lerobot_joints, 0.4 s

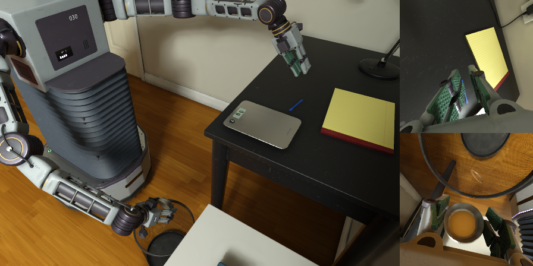R joints 43 26 -56 45 -75 65 -98, 640 -156 398, 0 73 -69, -100 0 0, 77. L joints 95 28 -83 39 72 -62 100, 906 375 861, 62 9 -78, 79 -8 61, 20. Torso joints 84. Camera 1074 -564 1335, -40 62 -67, 84 55 1
{"right_j1.pos": 43.4, "right_j2.pos": 25.6, "right_j3.pos": -56.4, "right_j4.pos": 44.7, "right_j5.pos": -75.1, "right_j6.pos": 64.7, "right_j7.pos": -98.3, "right_grip.pos": 69, "left_j1.pos": 94.5, "left_j2.pos": 28.3, "left_j3.pos": -83.0, "left_j4.pos": 39.0, "left_j5.pos": 72.3, "left_j6.pos": -62.2, "left_j7.pos": 99.9, "left_grip.pos": 18, "t1.pos": 84.1}

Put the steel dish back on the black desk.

{"right_j1.pos": 43.1, "right_j2.pos": 24.0, "right_j3.pos": -54.3, "right_j4.pos": 40.7, "right_j5.pos": -72.1, "right_j6.pos": 66.7, "right_j7.pos": -102.8, "right_grip.pos": 61, "left_j1.pos": 94.5, "left_j2.pos": 28.4, "left_j3.pos": -82.9, "left_j4.pos": 39.1, "left_j5.pos": 72.3, "left_j6.pos": -62.2, "left_j7.pos": 99.9, "left_grip.pos": 18, "t1.pos": 84.2}
